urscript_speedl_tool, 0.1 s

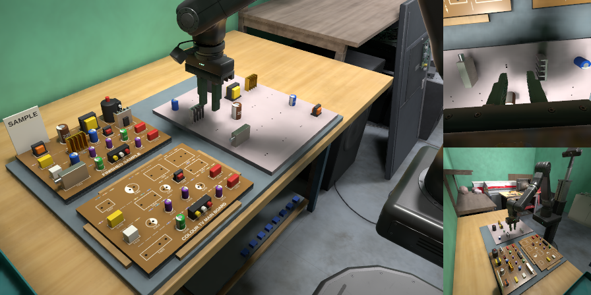R -24 434 753, 0 100 -1, -76 1 65, 30. Camera 1291, 1 60 80, 100 -1 0

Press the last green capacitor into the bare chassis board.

speedl(in_tool([-0.216, 0.136, 0.011, 0.00, 0.00, 0.00]), a=5)
rq_move(185)
